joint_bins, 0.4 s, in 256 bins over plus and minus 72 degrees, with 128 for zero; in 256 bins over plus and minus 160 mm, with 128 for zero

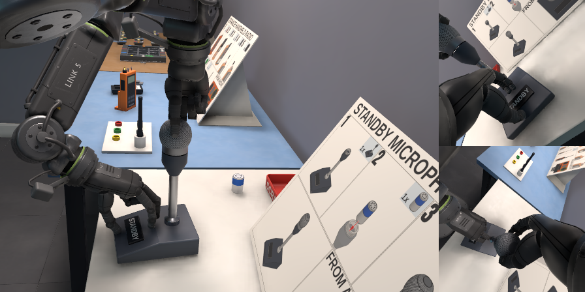R joints 121 15 -111 87 124 -71 -19, 476 -2 199, -6 -44 -90, 13 89 -44, 45, tips 12 13 104, 20 70 105, 5 70 106, -9 35 47, -18 35 43. L joints 116 -2 -130 129 45 -82 142, 413 -11 37, 27 4 -96, -96 3 -27, 44, tips 13 -11 104, 19 -68 105, 6 -68 105, -8 -34 56, -18 -33 50. Torso joints 621. Base. Camera 427 -625 448, 17 90 -40, 98 -15 8

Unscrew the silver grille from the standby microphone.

130 123 125 123 141 115 36 96 128 128 128 128 128 128 128 128 128 128 128 128 128 128 128 128 128 128 128 128 128 128 154 128 128 128 129 128 129 128 128 128 128 128 128 128 128 128 128 128 128 128
